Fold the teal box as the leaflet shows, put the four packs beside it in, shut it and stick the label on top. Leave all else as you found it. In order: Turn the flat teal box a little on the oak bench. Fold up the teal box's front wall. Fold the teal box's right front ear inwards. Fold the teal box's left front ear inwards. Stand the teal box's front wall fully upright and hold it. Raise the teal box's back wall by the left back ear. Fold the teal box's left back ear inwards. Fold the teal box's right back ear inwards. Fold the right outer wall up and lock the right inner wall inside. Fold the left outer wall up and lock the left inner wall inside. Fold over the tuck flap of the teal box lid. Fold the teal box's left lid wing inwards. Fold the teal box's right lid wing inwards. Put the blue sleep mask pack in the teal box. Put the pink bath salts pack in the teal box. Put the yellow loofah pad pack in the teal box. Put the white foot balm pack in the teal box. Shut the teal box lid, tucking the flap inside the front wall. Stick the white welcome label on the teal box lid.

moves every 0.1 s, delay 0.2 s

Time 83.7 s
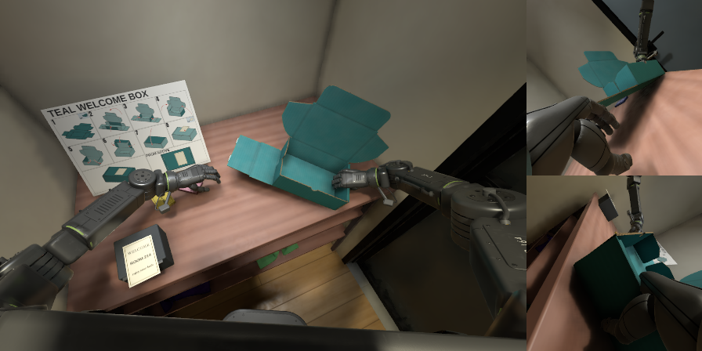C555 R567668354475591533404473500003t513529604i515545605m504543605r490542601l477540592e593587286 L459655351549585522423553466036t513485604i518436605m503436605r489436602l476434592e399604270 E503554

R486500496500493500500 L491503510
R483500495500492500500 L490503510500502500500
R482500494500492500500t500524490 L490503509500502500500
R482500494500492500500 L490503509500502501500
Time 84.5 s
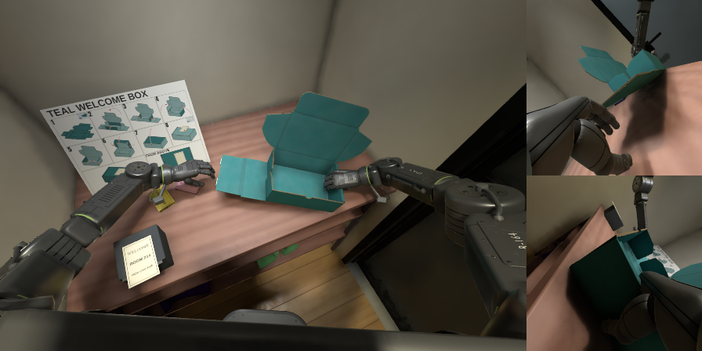C555 R559668353472591530404474489003t512528604i515545605m504543605r490542601l477540592e590587288 L453657358550585519421553470036t513485604i518436605m503436605r489436602l476434592e405604277 E503554

hold
hold
hold
L501500500
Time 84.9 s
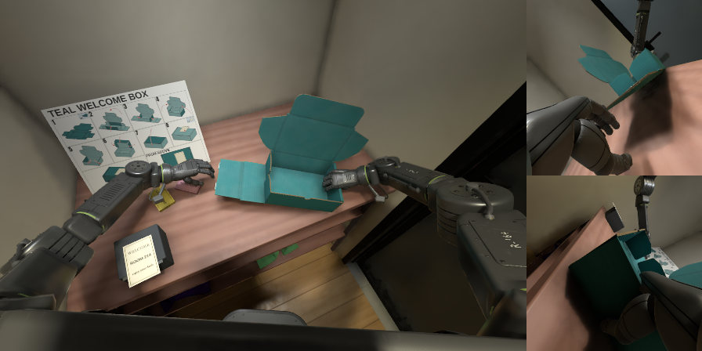C555 R558668354471591530404474488003t514527604i520543605m504542605r490542601l477540592e588588290 L453657359549585519421553470036t513485604i518436605m503436605r489436602l476434592e405604279 E503554

R499510496500499501500t503532485i495488494m500493496r500499499 L502502499
R500509495503499504500t505541476i495482490m501489494r500497499l500499499 L505514491500496499500
R501509495505500506500t505542474 L509525483501492498500
Ri494481489r500498499 L520523482501492498500
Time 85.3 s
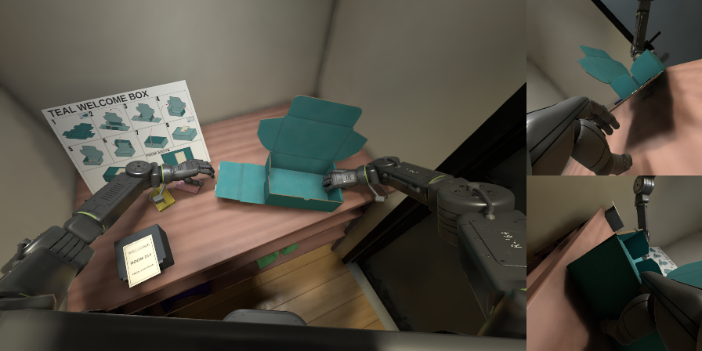C555 R558668354471591531404474488003t515526604i522542604m503541604r490541601l478540592e589588289 L453658359549585519421553470036t513485604i518436605m503436605r489436602l476434592e406604279 E503554

Rt506541474i497479488r500497499 L527512487
R497508497502500500500 L523496492500498500500e496501492
R497508497502500498500 L514484495
R497508497502500494500 L507474496499500501500
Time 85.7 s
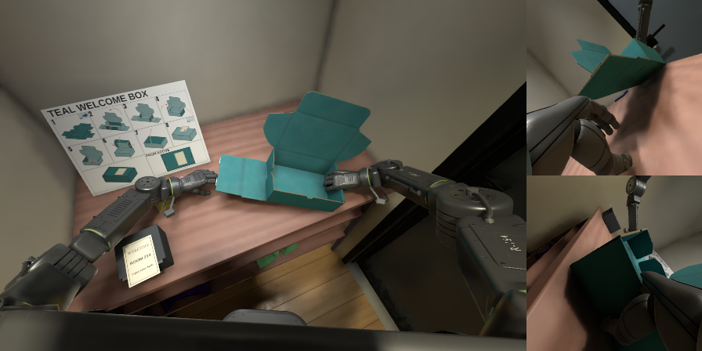C555 R559668354467588533406469488002t513528604i518544605m502542605r490541601l477540591e589589288 L459664353549584524424555464036t513485604i518436605m503436605r489436602l476434592e406609272 E503554

R496508497501500491500 L506469496499500502500t500502500i500498500m500498500r500498500l500498500
R497509498501501488500 L506470495498500503500
R497509499501502486500r501496498 L508474494498500504500t500503500i500497500m500497500r500497500l500497500
R498510500501502484500 L511480494498500504500t500503500i500497500m500496500r500497500l500497500
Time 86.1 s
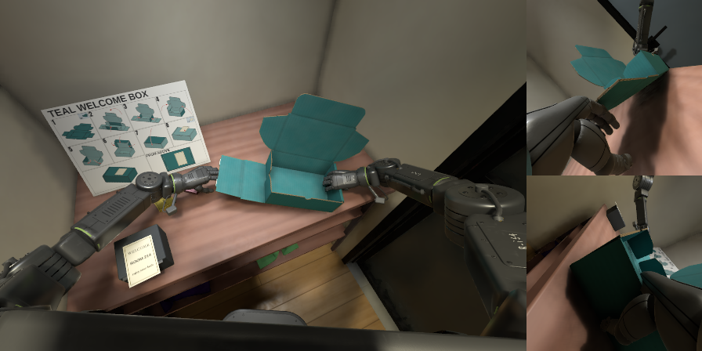C555 R558668354474591533404476488002t513528604i518544605m502542605r490541601l477540591e591587288 L462656352547585523423553463038t512486604i518435605m503435605r489435602l476433592e401606271 E503554

R498510501501502483500 L515485493498501504500
R500510501501502483500 L520489494498501504500t500504500i500496500m501495500r500496500l501497500
R501511502501502484500 L527491493497501505500t500503500i500497500m501497500r500498500e494485514
R502511502501502486500 L536487494497500505500t500505500i500494500m500496500r500495500
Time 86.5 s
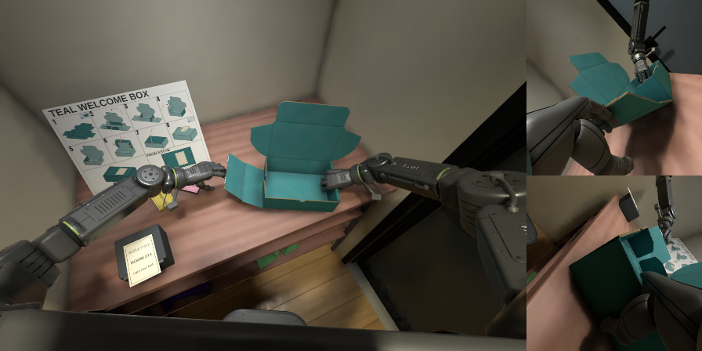C554 R558668354491594532401494490002t513528604i518544605m502542605r490541601l477540591e594581291 L466649350543588521421548462044t512489604i518433605m503432605r489432602l476430592e396600272 E503554

R502511502501501489500 L545483493497500506500i500494500l500499500
R503511502501501493500 L553481494497500506500i500495500l500499500
L554481495497500505500i501496500l500498500
L540487498i501498500
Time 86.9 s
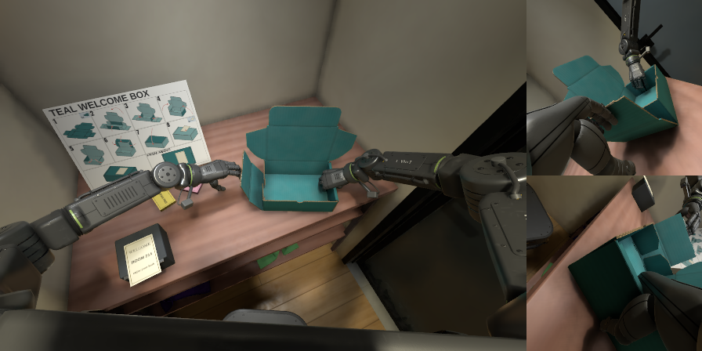C554 R558668355505595532401508492003t514527604i518543604m502541605r490540601l477539591e594574294 L476646347538591519418542461053t512493604i517428605m503428605r489428602l477427592e395595278 E503554

R505510501 L522493499
hold
Li500499500
hold
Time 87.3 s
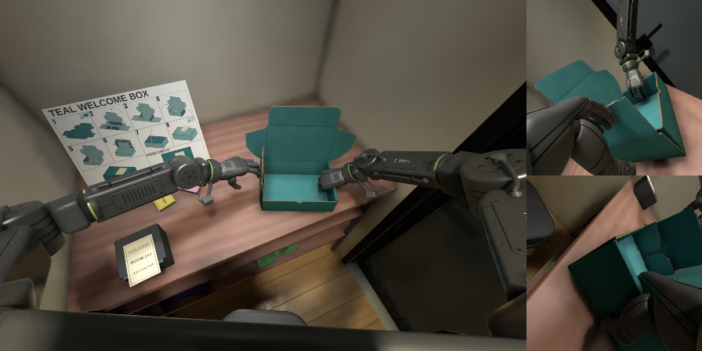C554 R558668354507594532401510492002t514527604i518543604m502541605r490540601l478539591e593573294 L490641345534593517417538460055t512494604i518426605m503427605r489427602l477425592e399591286 E503554

Li500500499
hold
hold
L503501502i501500500
L503502502
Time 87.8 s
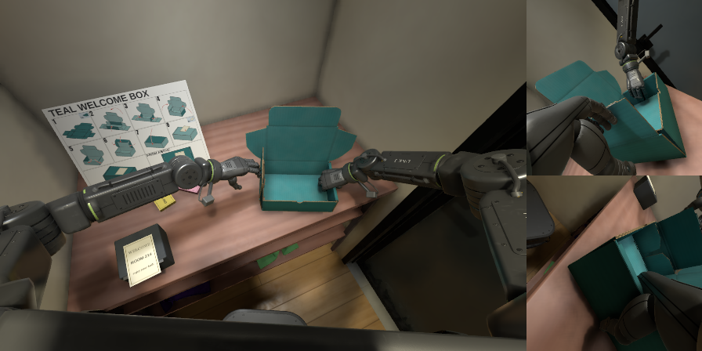C554 R558668354507594532401510492002t514527604i518543604m502541605r490540601l478539591e593573294 L490640345534592517417538460055t512494604i518427605m503427605r489427602l477425592e399591286 E503554

Li500500501
L503501501
hold
hold
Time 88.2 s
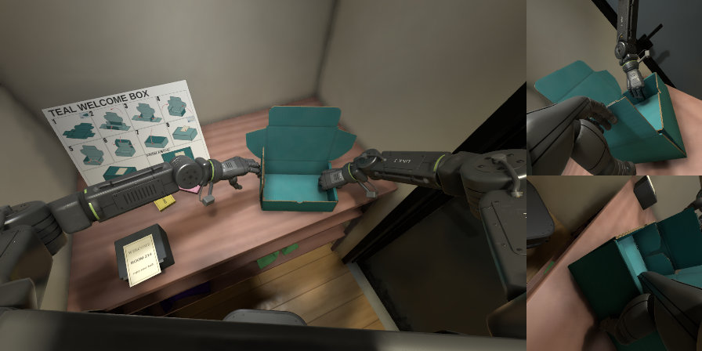C554 R558668354507594532401510492002t514527604i518543604m502541605r490540601l478539591e593573294 L490641345534592517417538460055t512494604i518427605m503427605r489427602l477425592e399591286 E503554

hold
R502510501 L509499501499497503500
R500510501 L517498502499494504500
L525501505499498505500
L529506508500505505500
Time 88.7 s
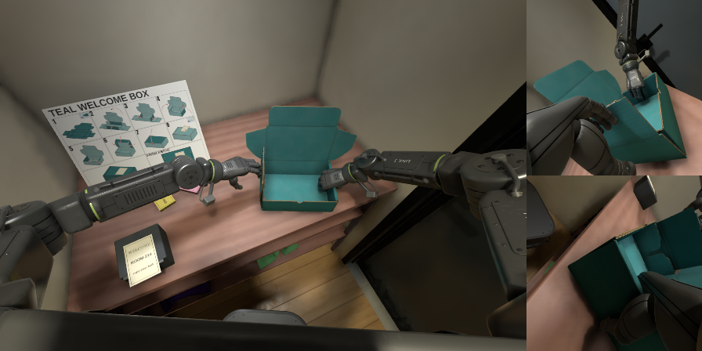C554 R558668354507594532401510492002t514527604i518543604m502541605r490540601l478539591e593573294 L490641345534593516417538460054t512494604i518428606m503427605r489427602l477425592e400592287 E503554

R501510501 L528515509500511506500
L526520509500514506500i500497500
L520525508501514506500i500496500
L514527507501514506500i500496500
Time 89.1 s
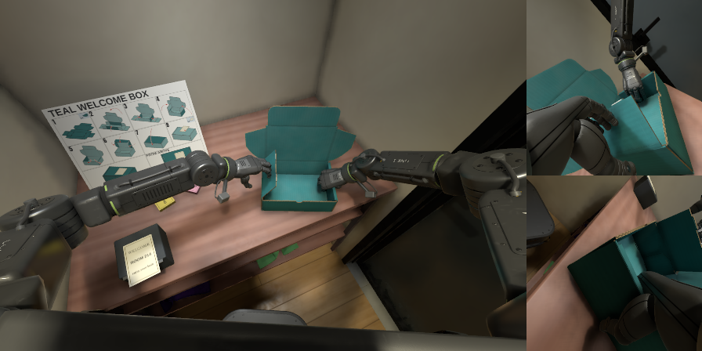C554 R557668355508594532401511492002t514527604i518542604m502541604r490540601l478539591e593573295 L499642347528595515413532462053t512494604i518430606m503427605r489427602l477425592e407593292 E503554

L511526506501513506500i500496500
L509524506501512507500t500496500i500501500m500503500r500503500l500502500
L506521508502511509500t500494500i500504500m500505500r500505500l500504500
L503519510503511511500m500505501l500504500
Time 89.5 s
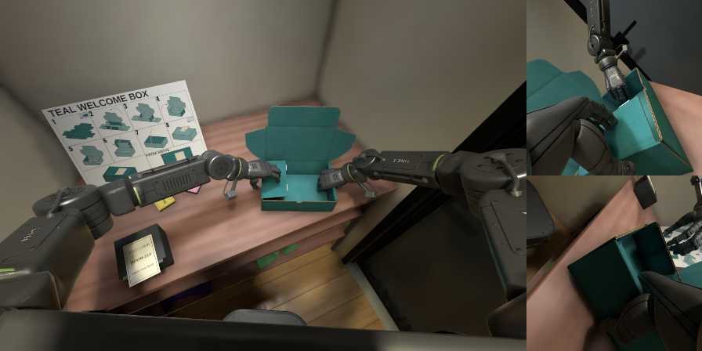C554 R557668355508594532401511492002t514527604i518542604m502541604r490540601l478539591e592573295 L504651349524596512406526477055t512494604i517427606m503427605r489427602l477425592e416595297 E503554

L502520512503510513500t500500501i500504500r500504500l500503500
L502522513502508514500t500491500i500503500m500501500r500504500l500504500
L501524512501506515500
L500523511501504515500t500491499i500502500m500502500r500503500l500503500
